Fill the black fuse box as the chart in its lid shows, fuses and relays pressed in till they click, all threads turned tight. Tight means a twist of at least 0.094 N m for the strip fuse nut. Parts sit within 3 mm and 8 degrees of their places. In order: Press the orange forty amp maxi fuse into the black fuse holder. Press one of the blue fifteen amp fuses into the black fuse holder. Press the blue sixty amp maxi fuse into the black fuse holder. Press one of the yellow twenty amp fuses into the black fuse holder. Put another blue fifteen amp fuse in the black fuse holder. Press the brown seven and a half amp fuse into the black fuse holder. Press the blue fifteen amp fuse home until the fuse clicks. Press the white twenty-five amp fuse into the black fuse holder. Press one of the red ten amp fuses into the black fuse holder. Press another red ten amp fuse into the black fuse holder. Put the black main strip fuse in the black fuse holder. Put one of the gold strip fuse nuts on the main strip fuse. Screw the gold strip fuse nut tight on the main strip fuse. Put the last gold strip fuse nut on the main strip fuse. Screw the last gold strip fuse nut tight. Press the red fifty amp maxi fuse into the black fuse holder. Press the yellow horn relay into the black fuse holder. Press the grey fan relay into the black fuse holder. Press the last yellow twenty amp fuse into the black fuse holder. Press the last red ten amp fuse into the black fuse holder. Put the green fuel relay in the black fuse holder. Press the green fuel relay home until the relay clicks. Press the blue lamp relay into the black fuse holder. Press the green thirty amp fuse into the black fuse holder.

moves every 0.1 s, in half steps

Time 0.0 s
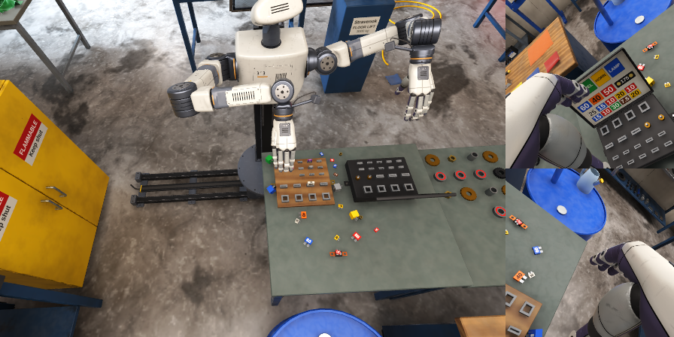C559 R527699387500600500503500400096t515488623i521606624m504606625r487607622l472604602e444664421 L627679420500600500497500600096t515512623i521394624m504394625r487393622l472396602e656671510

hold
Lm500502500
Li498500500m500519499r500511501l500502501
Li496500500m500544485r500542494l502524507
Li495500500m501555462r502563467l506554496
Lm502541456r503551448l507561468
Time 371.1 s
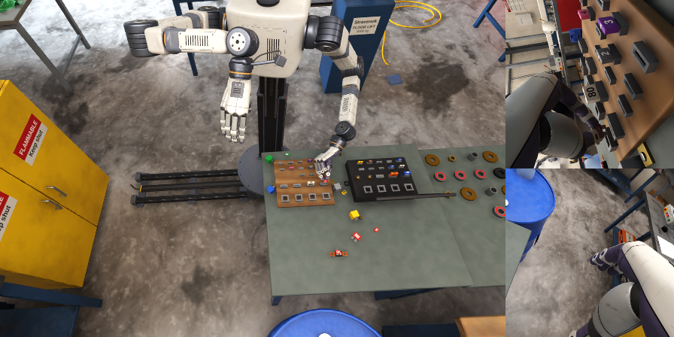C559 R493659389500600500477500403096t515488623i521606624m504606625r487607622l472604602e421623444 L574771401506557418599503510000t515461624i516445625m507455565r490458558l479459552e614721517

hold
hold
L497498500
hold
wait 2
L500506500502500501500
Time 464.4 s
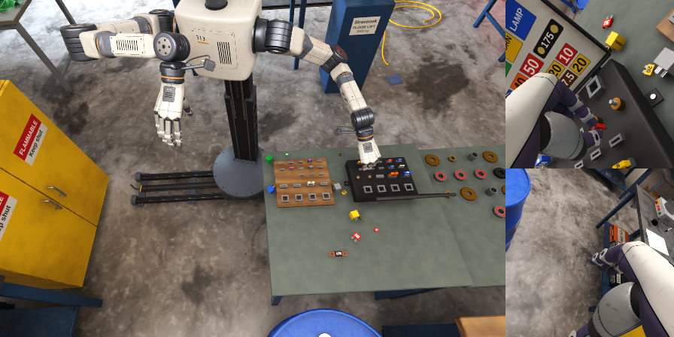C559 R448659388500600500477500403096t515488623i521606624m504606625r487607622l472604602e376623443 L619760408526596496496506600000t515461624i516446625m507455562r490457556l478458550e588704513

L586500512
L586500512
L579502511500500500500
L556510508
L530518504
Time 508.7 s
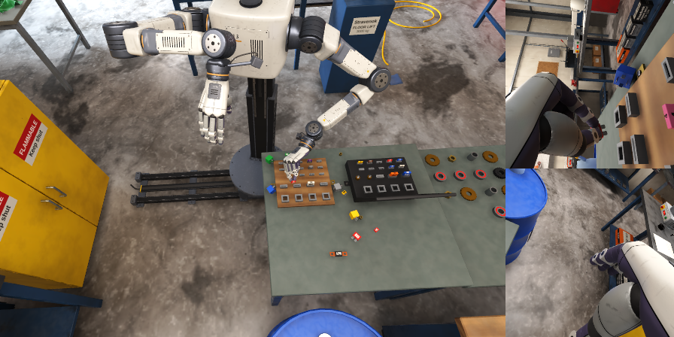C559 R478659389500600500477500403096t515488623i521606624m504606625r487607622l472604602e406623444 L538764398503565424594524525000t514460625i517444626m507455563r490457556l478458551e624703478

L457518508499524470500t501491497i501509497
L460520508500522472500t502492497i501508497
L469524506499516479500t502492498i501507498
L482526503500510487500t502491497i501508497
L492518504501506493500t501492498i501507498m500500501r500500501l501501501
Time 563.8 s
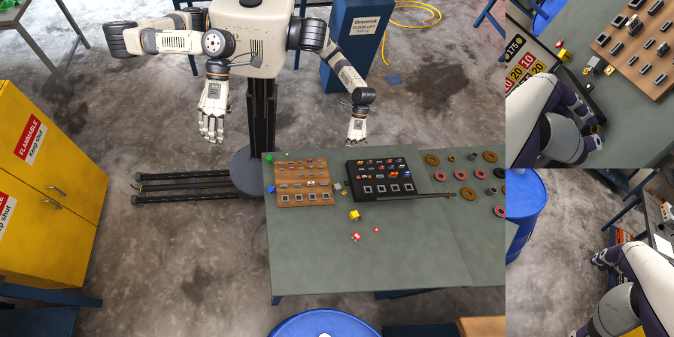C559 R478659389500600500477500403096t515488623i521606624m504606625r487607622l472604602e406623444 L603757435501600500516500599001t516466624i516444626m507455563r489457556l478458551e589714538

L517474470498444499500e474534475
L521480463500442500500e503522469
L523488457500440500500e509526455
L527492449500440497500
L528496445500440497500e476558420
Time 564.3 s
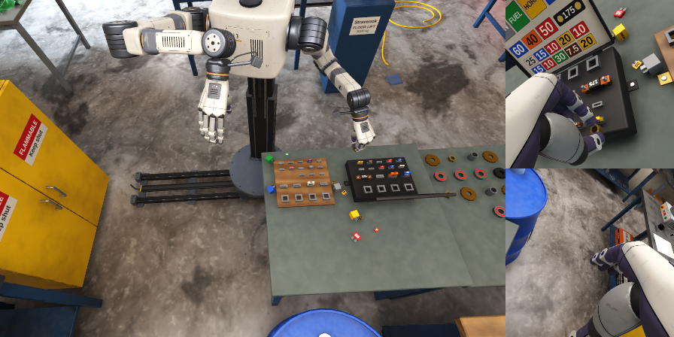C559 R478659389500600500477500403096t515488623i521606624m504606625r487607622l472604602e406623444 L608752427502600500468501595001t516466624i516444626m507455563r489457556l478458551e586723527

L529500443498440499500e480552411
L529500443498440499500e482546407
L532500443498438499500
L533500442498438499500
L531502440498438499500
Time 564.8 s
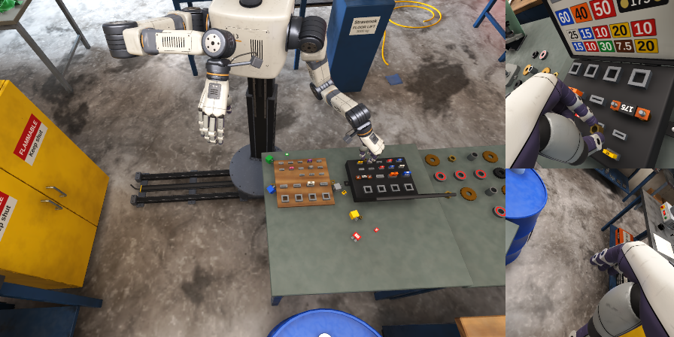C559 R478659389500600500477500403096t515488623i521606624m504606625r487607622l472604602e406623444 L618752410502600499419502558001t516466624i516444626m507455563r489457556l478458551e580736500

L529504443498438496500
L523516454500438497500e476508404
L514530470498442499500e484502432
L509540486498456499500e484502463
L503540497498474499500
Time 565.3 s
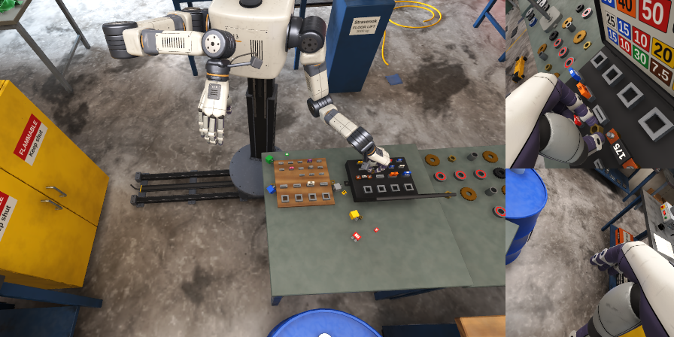C559 R477659388500600500477500403096t515488623i521606624m504606625r487607622l472604602e406623444 L623757400504600500401504509001t516466624i516444626m507455563r489457556l478458551e574738478

L499526502t501486496
L500510500500496500500
hold
hold
L502504501497506500500
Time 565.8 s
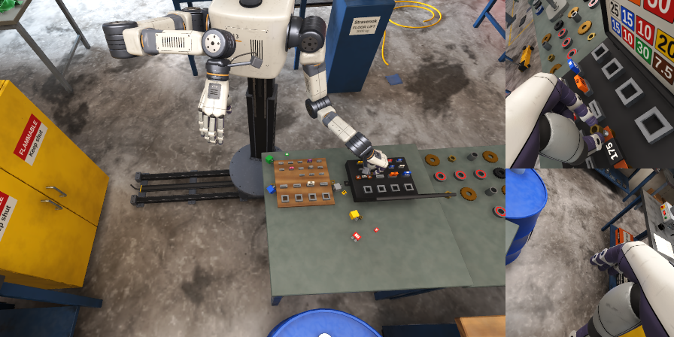C559 R478659389500600500477500403096t515488623i521606624m504606625r487607622l472604602e406623444 L623761400504600500400504504001t515466624i516444626m507455563r489457556l478458551e573738477

L502508501493510502500
L502514501e507500519
L502518501e514498514
hold
hold
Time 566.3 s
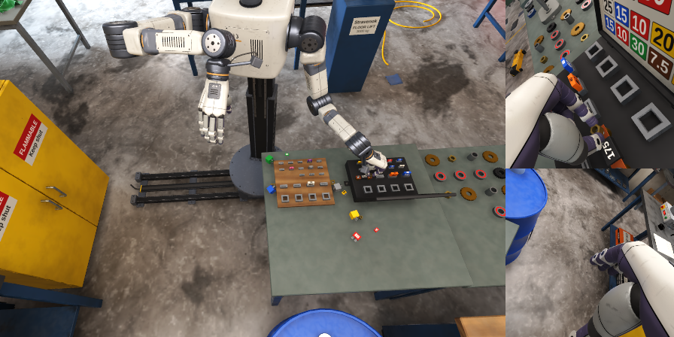C559 R478659389500600500477500403096t515488623i521606624m504606625r487607622l472604602e406623444 L624764400503600496400504508002t515466624i516444625m507455563r489457556l478458551e574738481

L500502500
hold
hold
L500502500500524500500t502483494i503516494
L501500498500550500500t502482494
L501500498500572500500t502483494e559480573
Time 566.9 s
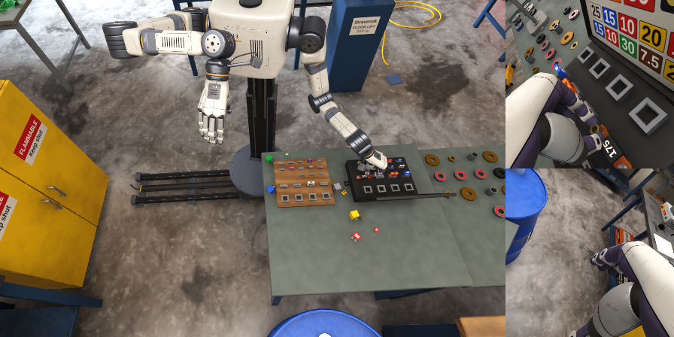C559 R477659389500600500477500403096t515488623i521606624m504606625r487607622l472604602e406623444 L624764400503600496403503525001t515466624i516443626m507455563r489457556l478458551e577737486

L501502498500584500500i503517493
L501502498500592500500
L501502498499594502500
L500502497499594502500
L498500499499594502500
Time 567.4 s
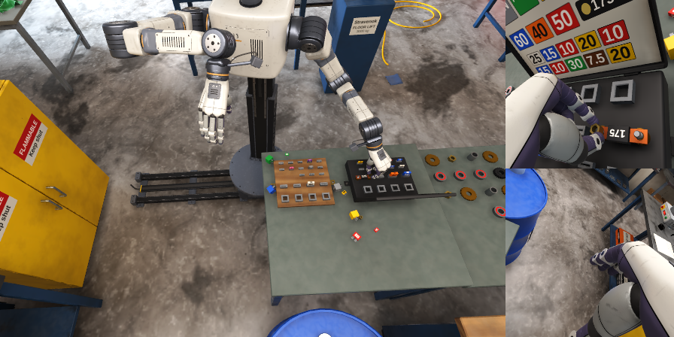C559 R478659389500600500477500403096t515488623i521606624m504606625r487607622l472604602e406623444 L624764399499600496452503588001t515466624i517444626m507455563r489457556l478458551e600724504

L498500499499594502500
L498502499499594502500
L498502499499592502500e575420469
L498502499502586501500
L498500499499572502500
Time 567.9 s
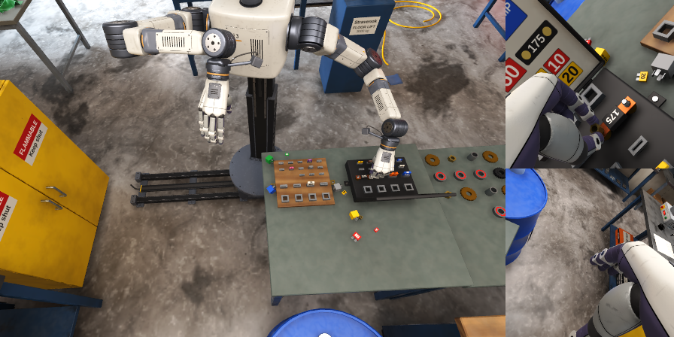C559 R478659389500600500477500403096t515488623i521606624m504606625r487607622l472604602e406623444 L623764399496600498534503594001t515465624i517443626m507455563r489457556l478458551e623702501

L498500499499554502500
L497500500499532502500
L499500502500514500500t503486496i501514495
Lt501495499i500505499
Lt500501500i500499500
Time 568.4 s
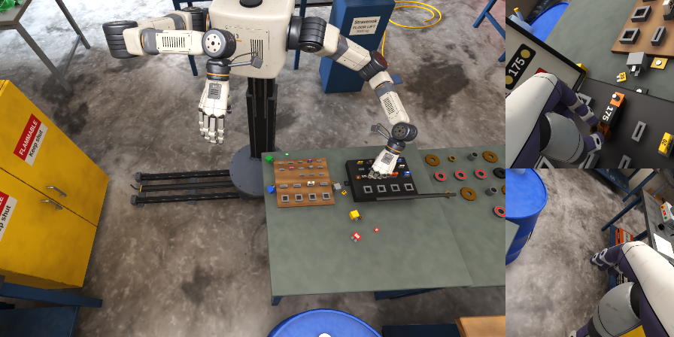C559 R478659389500600500477500403096t515488623i521606624m504606625r487607622l472604602e406623444 L623764399495600499558504582002t515466624i517443626m507455563r489457556l478458551e625701496

L500502500500498500500t500503500i501497500
L500502500500494500500t500505500i500496500
L500500500502476501500t501505500i499493499m500500502r500502503l500501501
L500498500503454503500t500503500i498495499m500501506r500502506l501503503
L498498499503432503500t501500500r501502506l501502506e478524542
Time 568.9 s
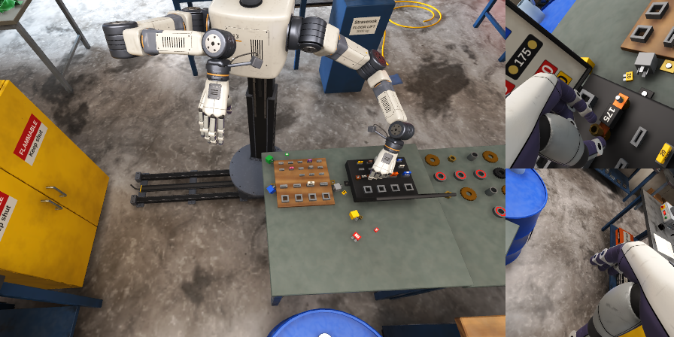C559 R478659389500600500477500403096t515488623i521606624m504606625r487607622l472604602e406623444 L623764399495600499542503591011t515472624i516436625m507456565r490459559l478459552e624702499

L497498500504418501500t500499500m499500505r500500503l501501504e458546541
L498498499504410501500m499500503r500500502l500500502e443560534
L500496497503408500500i500501500r500500502l500500502
L501498498504406498500m500500502r500501503
L500500500505404497500m500500502r500500502
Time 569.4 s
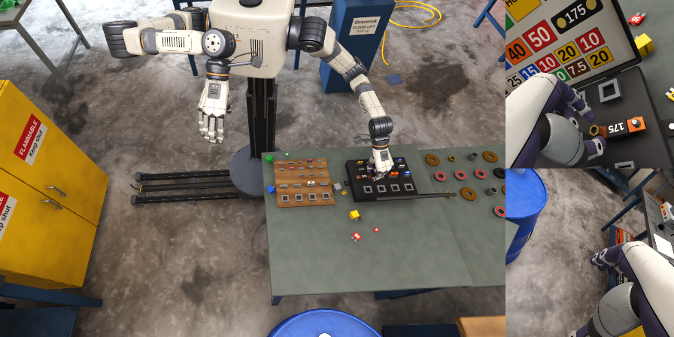C559 R478659389500600500477500403096t515488623i521606624m504606625r487607622l472604602e406623444 L623764399495600499464499593010t515471624i515435625m506457570r490460564l478460557e609717505

L500500500504406495500m500500502r500500502l500500502
L500500500504406495500m500500502
L499500502504406495500m500500502
L497502500505408497500m500500502l501500501
L497502500504422498500
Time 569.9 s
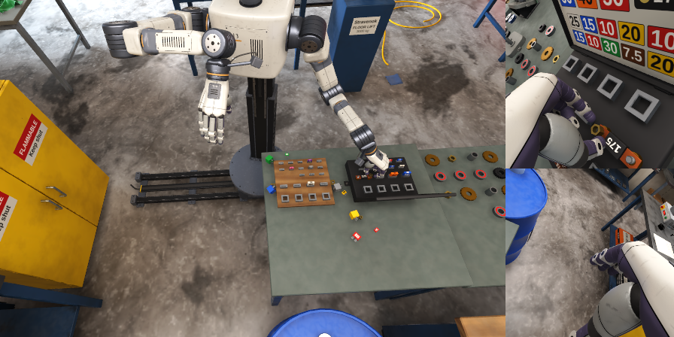C559 R477659389500600500477500403096t515488623i521606624m504606625r487607622l472604602e406623444 L623763400499600498406500533009t515471624i515436625m506457573r490460566l478460559e587734489

L498502499504440498500
L500502500504466498500
L497500500501488498500
L499500502500498500500
hold
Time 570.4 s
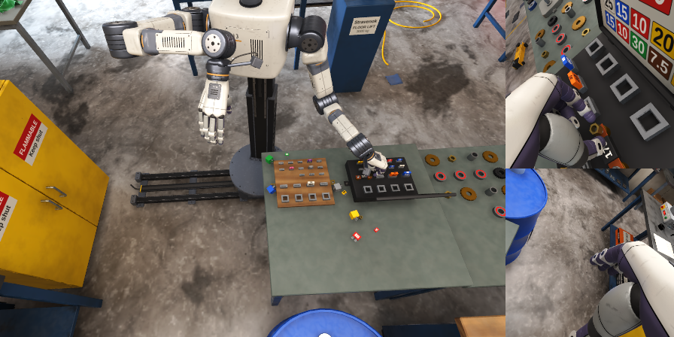C559 R478659389500600500477500403096t515488623i521606624m504606625r487607622l472604602e406623444 L623764400500600499400501505009t515471624i516436625m506457574r490460566l479460560e581736481

hold
L501502498502506501500
L501502498502516501500
L502504501500518500500
L500504503500516500500t500497500i500502500
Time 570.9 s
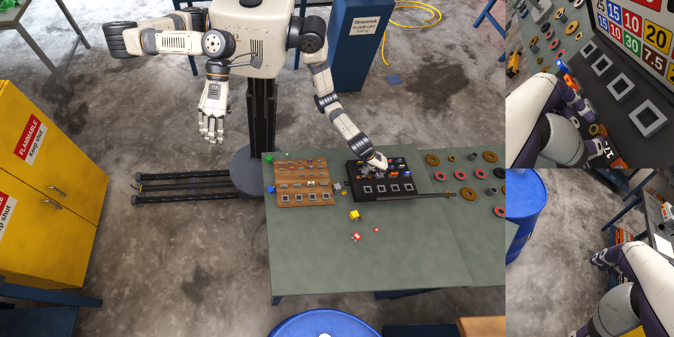C559 R478659389500600500477500403096t515488623i521606624m504606625r487607622l472604602e406623444 L623764399500600500401500513009t515471624i516436625m506457574r490460566l479460560e582736483

L500502503502512501500t500495500i500504500
hold
L500504500500504500500t499496500i500504500
L498504499500504500500t499496500i500504500
L500504500500522500500t500501500i500504500e522494524
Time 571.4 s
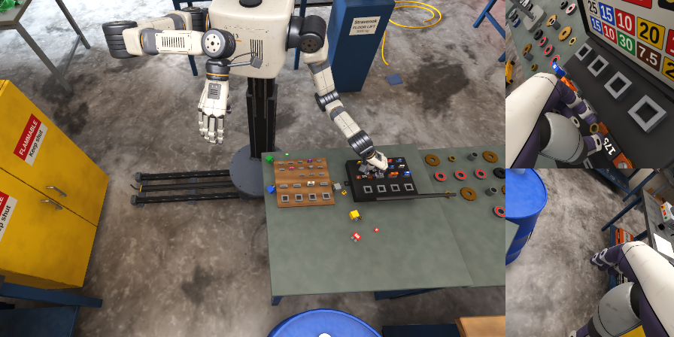C559 R477659389500600500477500403096t515488623i521606624m504606625r487607622l472604602e406623444 L623764400500600500402499520002t515466624i516440626m506457574r490460566l479460560e584735485

L502504501500548500500t500498499i500503499
L502504501500574500500t501492497i502509496m500500498r500500498l500500498
L500504500500592500500t501485495i503514494m500500497r500500497
L500504500500602500500t500484495i503516494m500500497l501500497
L500504500499604502500m500500497r500500497
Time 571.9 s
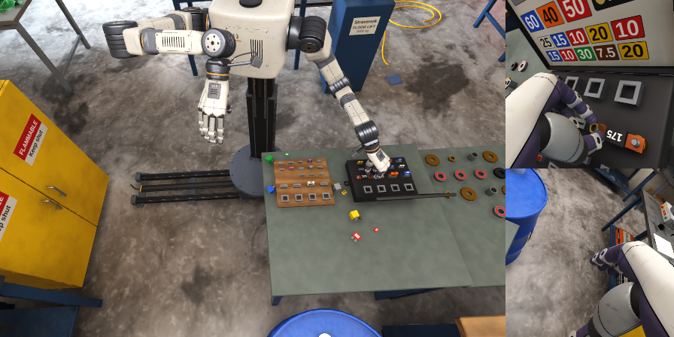C559 R478659389500600500477500403096t515488623i521606624m504606625r487607622l472604602e406623444 L623764400500600501436499577000t516464624i517441625m506457572r490460563l479460557e599726500

L499504502499604502500m500500497r500500497l501500498
L499502502499604502500m500500497l500500498
L500502500500600500500m500500497r500500497l500500498
L502502501500592500500e568418471
L502502501499582502500m500500497r500499497l500499498
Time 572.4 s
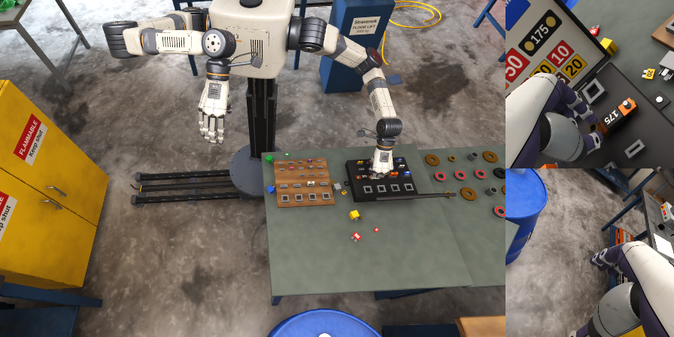C559 R478659389500600500477500403096t515488623i521606624m504606625r487607622l472604602e406623444 L623764400501600501522499598000t514464624i516441625m506456567r490460560l479460554e624702502

L500502500499568502500
L500500500499546502500t503486495m500500497l500499498
L500502500502524501500
Lt501493498i501508498m500500499
L500502503500500500500t499500500i500499500m500500501l500500501
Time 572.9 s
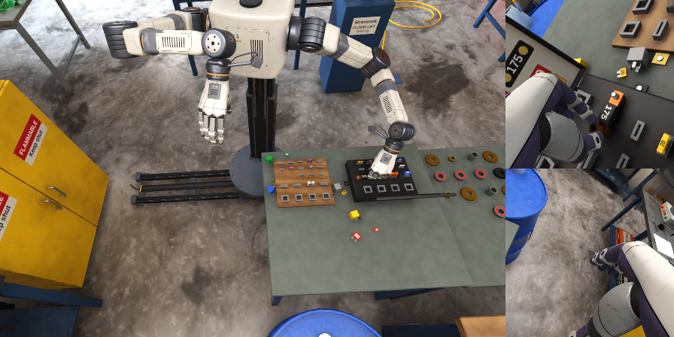C559 R478659389500600500477500403096t515488623i521606624m504606625r487607622l472604602e406623444 L623764400501600501555499584000t515464624i516441625m506456564r490459557l478459552e627698496

Lt499502500i500498500
L499502502500496500500t500504500i500496500
L500500500500484500500m500500501
L500498500500462500500
L500498500500442500500t500502500r500500501e479524535
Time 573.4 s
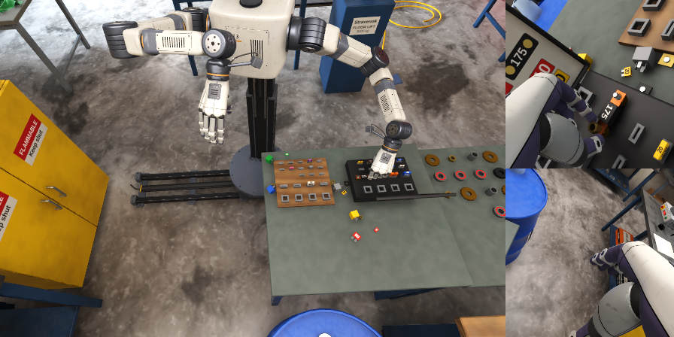C559 R478659389500600500477500403096t515488623i521606624m504606625r487607622l472604602e406623444 L623764400501600501542499591006t515468624i516437626m506456565r490459558l478459553e626699499

L500496500500426500500i499500500m500499503r500500502l501502503e458550538
L498496499500416500500t500502500i499500500m500500504r500499504
L498496499500410500500m500500504r500500504l500501502e431578518
L501498498500408500500r500500503l500500502
L501498498498406499500m500500502
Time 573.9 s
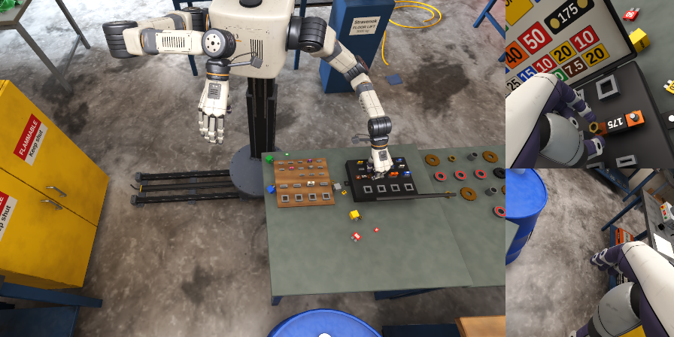C559 R478659389500600500477500403096t515488623i521606624m504606625r487607622l472604602e406623444 L623764400499600501468499595009t514470624i515436626m507456570r490459562l478461556e610716505

L500498497501408498500m500500502r500500502l500500502
L498500499501406498500i500499500m500501503
L500502500501408498500m500500502r500500502l500500502
L500502500501408498500m500500502
L498502499503416500500r500500502e443528421
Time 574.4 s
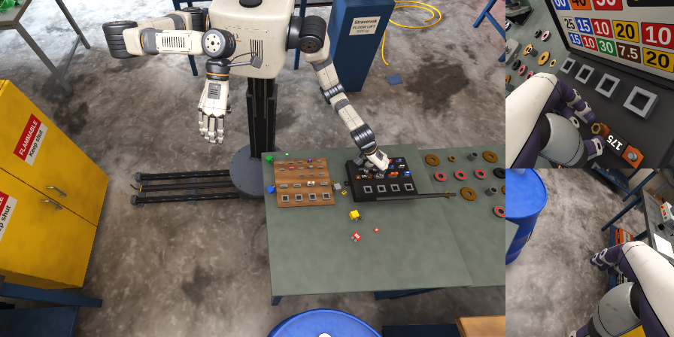C559 R477659389500600500477500403096t515488623i521606624m504606625r487607622l472604602e406623444 L623764400500600500408500538009t514470624i516435626m507457573r490459565l478461559e588733491

L498500499503434500500
L500500500503456500500
hold
L500502500500494500500
L500500500500500500500
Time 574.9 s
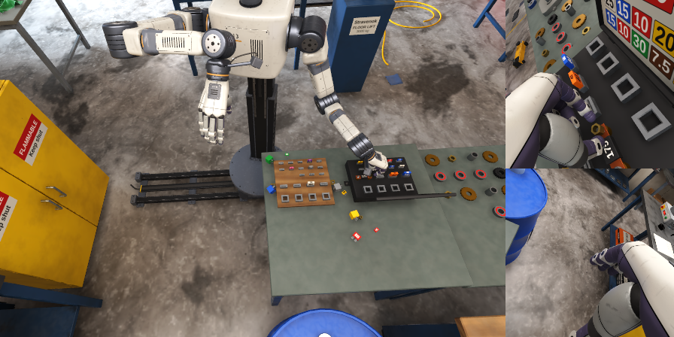C559 R478659389500600500477500403096t515488623i521606624m504606625r487607622l472604602e406623444 L623764400500600500400500504009t514470624i516435626m507457574r490459566l478461559e582736481

hold
L498502499
L498506499500498500500
L498508499t501496501i500506500
L498504499498500499500
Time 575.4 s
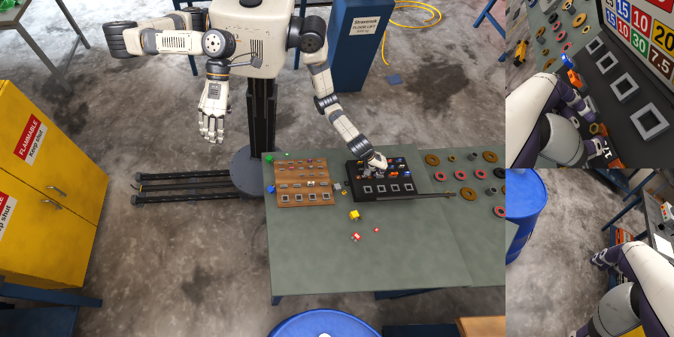C559 R478659389500600500477500403096t515488623i521606624m504606625r487607622l472604602e406623444 L623764400500600500400500503008t514470624i516436626m507457574r490459566l478461559e582736480

L500504500500502500500t501496500i500506500
L500506500500504500500t500494500
L501506498500514500500t500494500i500501500
L500506500500534500500i500501499
L502506501500556500500t501497499i501507498
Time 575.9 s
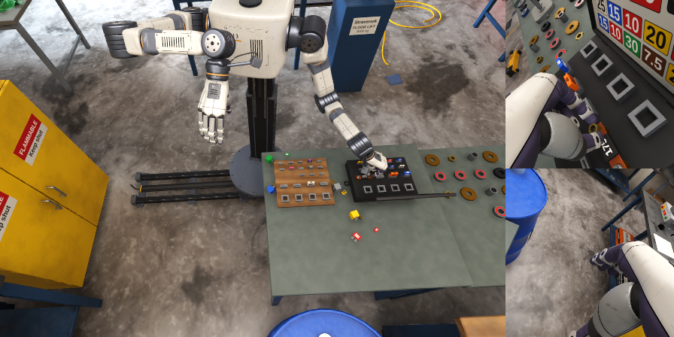C559 R477659389500600500477500403096t515488623i521606624m504606625r487607622l472604602e406623444 L623764399500600499401500515001t515464625i515439626m507457574r490459566l478461559e584735484

L503506503501578498500t501491497i503514496m500500498r500500498l501500499
L503506503501590498500t500486494i503521493m500500497r500500497l501500497e575460578
L502506501502594501500t500483493i503520492m500500497
L500506500502594501500m500500497r499500497l501500497
L499506502500592500500i503519493m500500497r499500497
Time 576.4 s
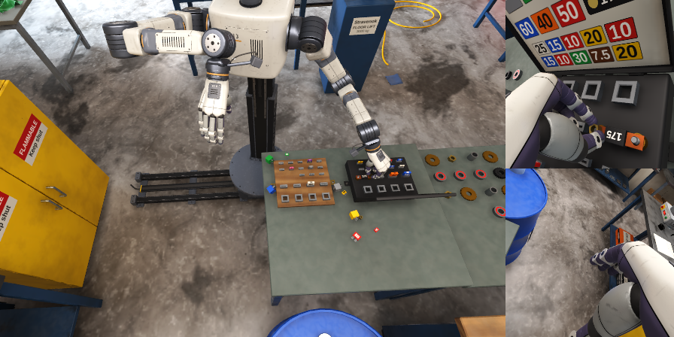C559 R478659389500600500477500403096t515488623i521606624m504606625r487607622l472604602e406623444 L623764399500600501441499581000t516464624i516442626m507457570r490459563l479461556e602724501

L500506503499594502500i503518493m500500497l500500498
L500504503499594502500m500500497r500500497l500500498
L500504503499592502500
L502506501502590501500m500500497r500499497l500499498e567418470
L502504501500582500500
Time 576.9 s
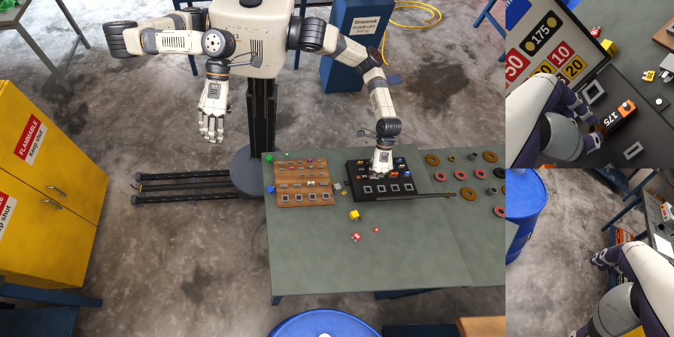C559 R478659389500600500477500403096t515488623i521606624m504606625r487607622l472604602e406623444 L623764400500600501521499598000t514464624i516442626m507456566r490459559l479460553e624701502

L502502501499568502500t502483494m500500497r500499498l500499498
L501502498499546502500
L501504498500526500500
Lt501489497i502511497m500499500
Lt499498500i500502500m500500501
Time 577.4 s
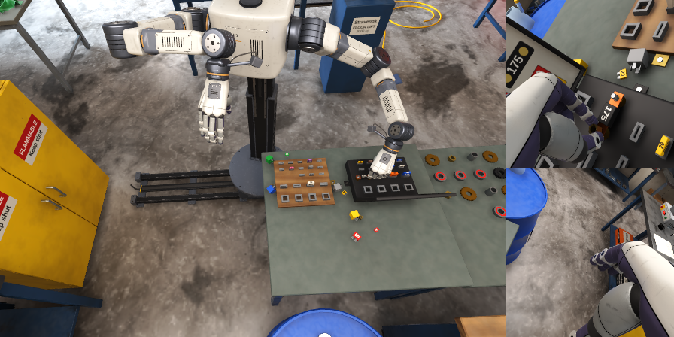C559 R477659389500600500477500403096t515488623i521606624m504606625r487607622l472604602e406623444 L623764400500600500554500584001t515465624i516442626m507456563r490459557l478459551e627698496

L502504501502498501500t500502500i500498500l500500501
Lt500503500i500496500
L500502500500488500500t500505499i499494499m500500502r500500502l500500502
L500500500500468500500i499494499l501502503
L499498502500446500500m499500507r500501505l501501505e487512534
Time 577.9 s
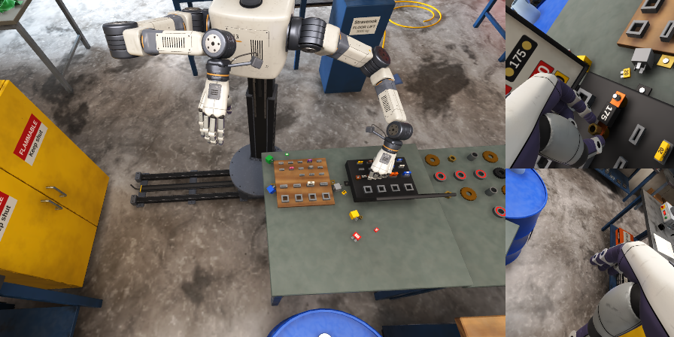C559 R478659389500600500477500403096t515488623i521606624m504606625r487607622l472604602e406623444 L623765400500600500544500590009t514470624i515436625m507456566r490459559l478460553e627698498

L499498502500428500500i500499500e465540542
L498496499500418500500l500500503e448562537
L500496497500410500500m500500502r500500502l500500502
L501496498498406499500t501500501m500500502r500500502l500500502
L501498498500406497500i500501500m500500502r500500502
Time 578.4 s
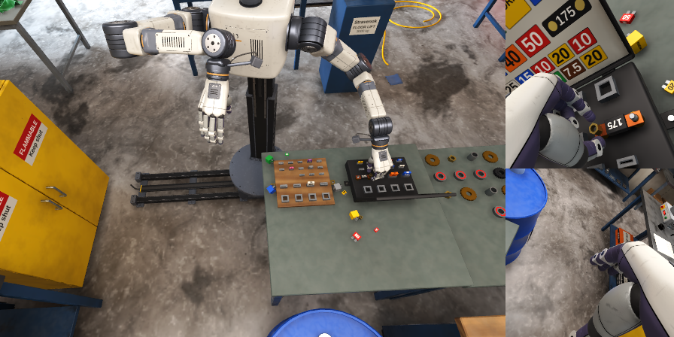C559 R478659389500600500477500403096t515488623i521606624m504606625r487607622l472604602e406623444 L623764400499600500471500596010t515471624i515435625m506457572r490460564l478461558e613714506

L498500499501408498500m500500502r500500502
L498500499501408498500r500500502
L500500500501408498500
L500502500502408501500
L498502499502414501500
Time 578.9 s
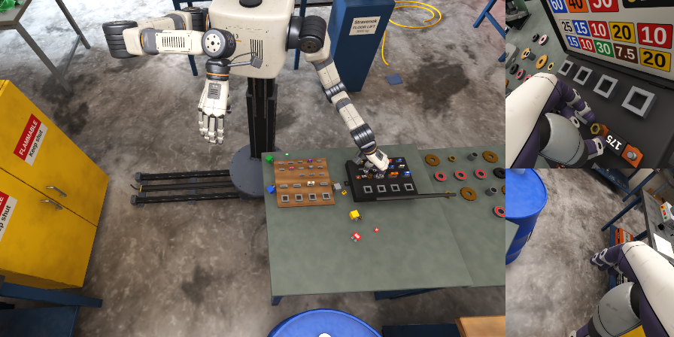C559 R477659389500600500477500403096t515488623i521606624m504606625r487607622l472604602e406623444 L623764400499600499409500541010t515471625i515435625m506457574r490460566l478461559e590732492

L498502499503430500500
L498502499503452500500
L500500500503476500500
hold
hold
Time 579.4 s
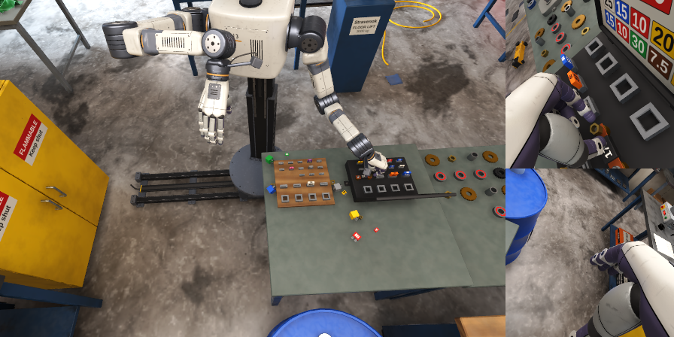C559 R478659389500600500477500403096t515488623i521606624m504606625r487607622l472604602e406623444 L623764400500600500400500504010t515471625i515435625m506457574r490460566l478461559e582736481

L500500500500500500500
hold
L498502499
L500506500500496500500
L500508500500492500500t500494500i500504500e501500496
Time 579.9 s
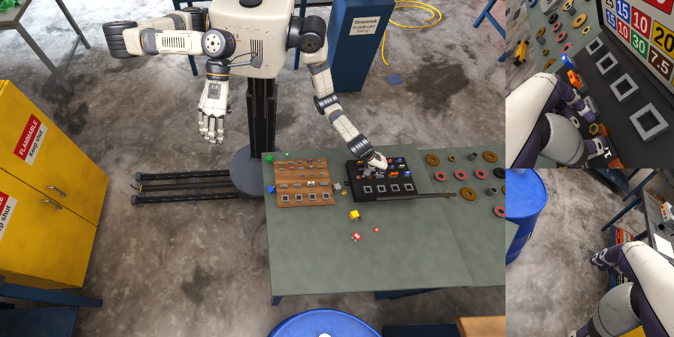C559 R477659389500600500477500403096t515488623i521606624m504606625r487607622l472604602e406623444 L623764399500600499400500502009t515471625i515435625m506457574r490460566l478461559e582736480

hold
Lt500494500i500505500
L502506501501502498500t500495500i501505500
L502506501501510498500t500495500i500501500
L502506501500530500500t501495498i501505498
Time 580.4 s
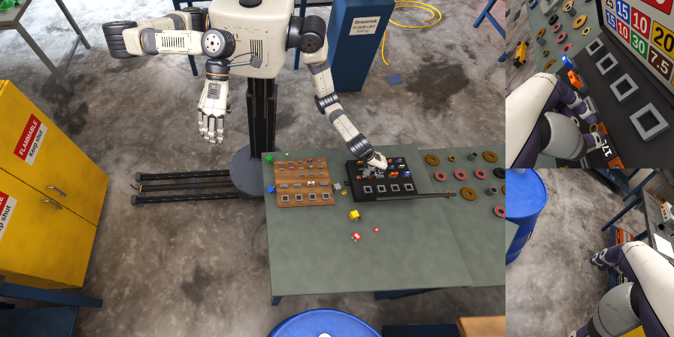C559 R477659389500600500477500403096t515488623i521606624m504606625r487607622l472604602e406623444 L623764399500600499400500506001t515464625i516439626m506457574r490460566l478461559e583735481

L502508501502554501500t501489496i502511496m500500497r500500497l501500498
L502508501502576501500t501484493i503518493
L502506501500588500500i503517494m500500497r500500497l501500497e570462582
L502506501500594500500t499485494m500500497r500500497
L502506501500596500500m500500497r500500497l500500498
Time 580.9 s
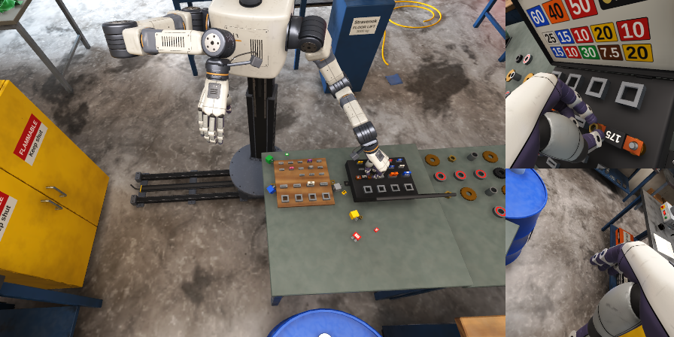C559 R477659389500600500477500403096t515488623i521606624m504606625r487607622l472604602e406623444 L623764400500600500430500571000t517463624i516441625m506456570r490460562l479461556e597728498

L500506500500596500500m500500497r500500497l500500498
L500506500500594500500
L500506500499594502500m500500497r500500497l500499498
L502504501499594502500
L502504501500590500500t503484495m500500497r500499498l500499498e574408471
